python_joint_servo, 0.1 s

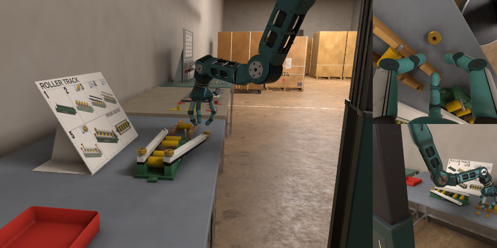R joints 33 16 83 -20 -66 -145, 437 -266 63, -1 4 -100, -44 90 4, 37, tips 0 -27 152, 23 13 152, -23 13 152. Torso joints 828. Base. Camera 144 941 349, 27 -93 -23, -96 -28 0
arm.servo_j([0.570, 0.272, 1.442, -0.353, -1.149, -2.537])
arm.gripper.move(0.037)
arm.move_thumb(0.000, -0.027, 0.152)
arm.move_index(0.023, 0.013, 0.152)
arm.move_middle(-0.023, 0.013, 0.152)
torso.move(0.828)
base.move(0.000, 0.000, 0.000)

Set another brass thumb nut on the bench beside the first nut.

arm.servo_j([0.459, 0.322, 1.404, -0.406, -1.266, -2.354])
arm.move_index(0.023, 0.014, 0.152)
